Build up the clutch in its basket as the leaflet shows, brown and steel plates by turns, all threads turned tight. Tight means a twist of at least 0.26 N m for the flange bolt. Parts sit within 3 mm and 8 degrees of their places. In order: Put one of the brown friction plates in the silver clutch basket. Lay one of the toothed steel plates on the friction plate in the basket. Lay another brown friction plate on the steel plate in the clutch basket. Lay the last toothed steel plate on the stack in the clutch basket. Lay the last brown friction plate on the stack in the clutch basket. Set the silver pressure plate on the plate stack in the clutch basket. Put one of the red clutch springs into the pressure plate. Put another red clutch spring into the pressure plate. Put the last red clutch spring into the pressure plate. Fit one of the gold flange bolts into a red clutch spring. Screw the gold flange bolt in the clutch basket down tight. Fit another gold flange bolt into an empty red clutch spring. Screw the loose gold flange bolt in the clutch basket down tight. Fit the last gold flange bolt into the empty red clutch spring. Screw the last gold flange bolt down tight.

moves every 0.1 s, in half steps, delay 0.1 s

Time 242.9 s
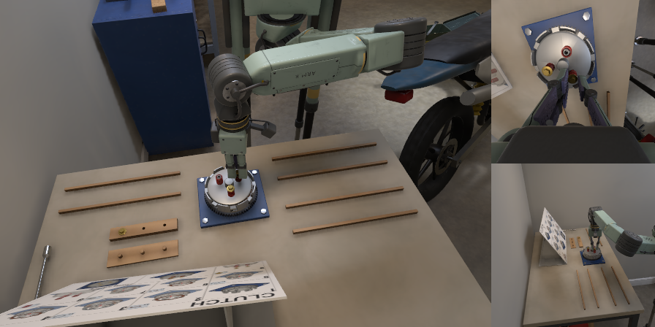C550 R489639361500600500506500600018e574582393

hold
hold
R500502500500496500500
R499504502500490500483
hold
hold
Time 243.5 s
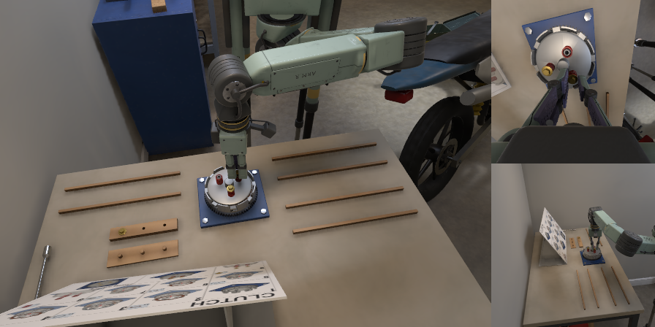C550 R489640361500600500502500600017e574582393

hold
hold
hold
hold
hold
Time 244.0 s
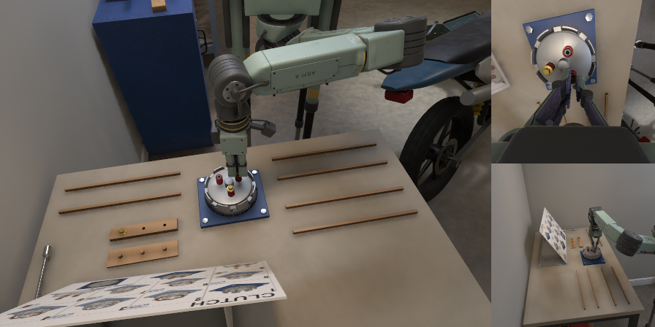C550 R489640361500600500501500600007e574582393

R500500500500508500500
R500500500500546500500
R500500500500586500500e503542481
R500500500500608500500
R500500500500614500500
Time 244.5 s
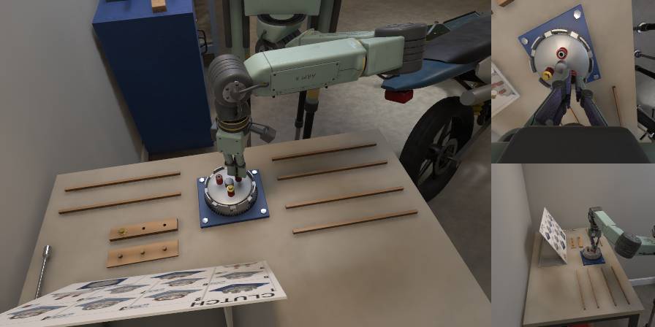C550 R489640361500600500541500591006e574588390

R500500500500614500500
R500500500500612500500
R500500500500612500500e499514494
R500500500500612500500
R500500500500614500500e500500500
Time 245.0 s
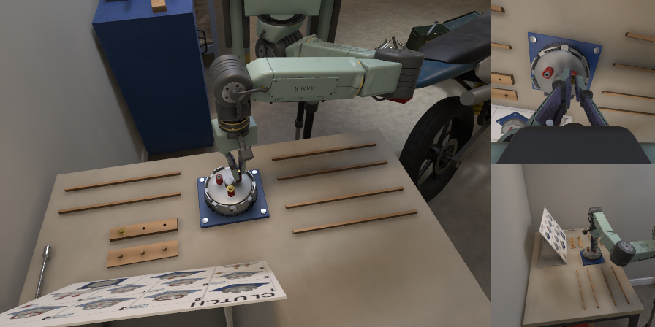C550 R489640361500600500598500521006e574595388

R500500500500614500500e498500499
R500500500500612500500e499488504
R500500500501612498500
R500500500501612498500e498498499
R500500500500614500500e498500499
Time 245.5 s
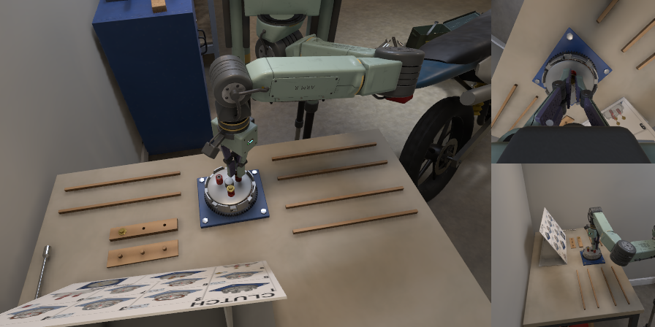C550 R489640361500600500560500420006e574595387

R500500500500610500500e501506498
R500500500500612500500e498500499
R500500500500612500500e500500500
R500502500500612500500e501494503
R500502500501614498500
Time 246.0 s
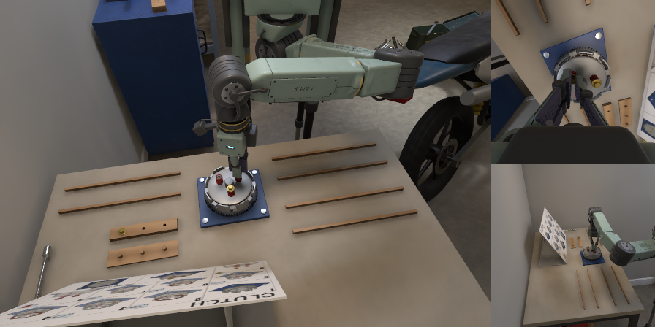C550 R489640361500600500473500404006e574595387

R500502500501614498500e498498499
R500502500500612500500e498502499
R499502502500612500500e499494502
R500502500500614500500e500500500
R500502500500614500500e499506497
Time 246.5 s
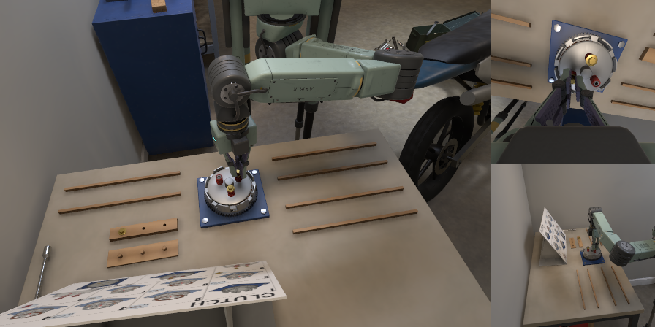C550 R488640361500600500404500473006e574595387

R500502500500612500500e500500500
R500502500500606500511
R500502500500566500500
R500502500500526500500
R500502500
